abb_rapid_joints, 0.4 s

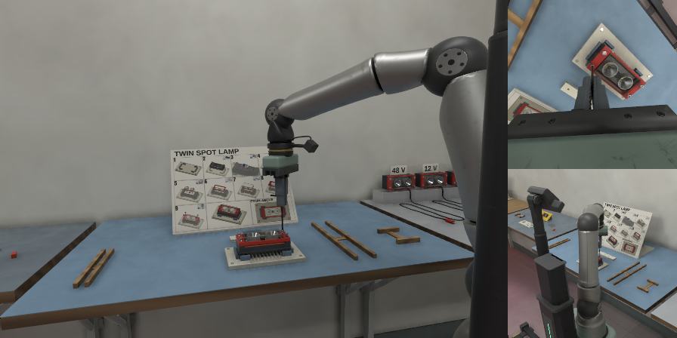R joints -27 9 15 97 -2 75 -3, 380 296 139, 0 0 -100, -73 69 0, 4. Torso joints 279. Base. Camera -338 483 318, 98 -16 -13, -16 -99 -3
MoveAbsJ [-27.5,8.8,15.3,96.7,-2.3,74.9,-3.4], vmax, fine, tool0;
g_MoveTo 3.5;
Set_torso [279.3];
Set_base [0.0,0.0,0.0];

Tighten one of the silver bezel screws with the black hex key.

MoveAbsJ [-31.1,8.7,11.2,96.9,-1.8,74.7,46.8], vmax, fine, tool0;
g_MoveTo 0.0;
Set_base [0.0,-0.1,0.0];
